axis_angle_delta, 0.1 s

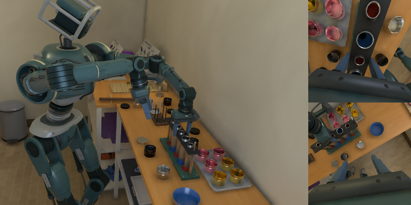R 477 -63 316, 33 12 -94, 36 -93 0, 70. L 577 135 144, -1 0 -100, -78 -63 0, 55. Base. Camera 853 -1021 830, -32 85 -41, 92 39 9

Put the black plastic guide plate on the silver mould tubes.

right position: 0.0 0.0 0.0
left position: 0.1 0.0 -0.2; rotation: -0.05 -0.34 -0.94 0.2; gripper: 4.5
